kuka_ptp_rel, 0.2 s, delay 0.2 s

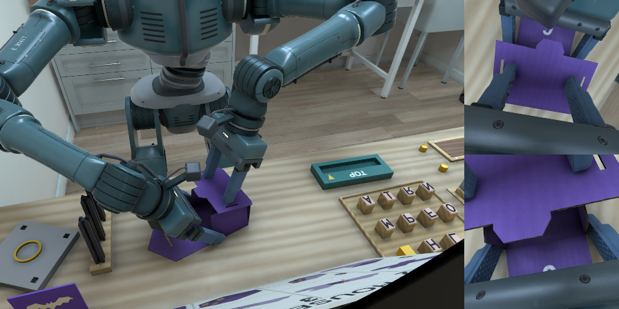R joints 73 30 -88 78 -65 63 -71, 486 -30 16, -19 62 -76, 96 29 0, 100. L joints 99 25 -105 96 -81 58 -4, 478 3 96, 10 -33 -94, -96 -29 0, 61. Torso joints 392. Base. Camera 886 -95 515, -74 22 -64, 27 96 2

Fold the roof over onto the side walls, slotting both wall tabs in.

R: PTP_REL {A1 1.53, A2 0.89, A3 0.64, A4 1.26, A5 0.42, A6 1.16, A7 1.23}
R: GRIP(105.9)
L: PTP_REL {A1 0.04, A2 -0.01, A3 -0.01, A4 0.09, A5 -0.05, A6 0.00, A7 0.11}
